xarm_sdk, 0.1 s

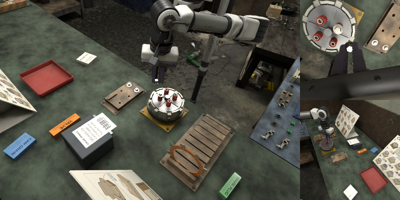R 691 16 150, 0 0 -100, 32 -95 0, 11. Base. Camera 1192 152 610, -64 -20 -74, -36 93 7
arm.set_servo_cartesian([690.8, 15.7, 149.9, -180.0, 0.0, 18.9])
arm.set_gripper_position(83)
base.move(0.0, 0.0, 0.0)

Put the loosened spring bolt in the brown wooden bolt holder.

arm.set_servo_cartesian([692.3, -7.3, 149.9, -180.0, 0.0, -9.6])
arm.set_gripper_position(0)
base.move(-0.2, 0.1, 0.0)
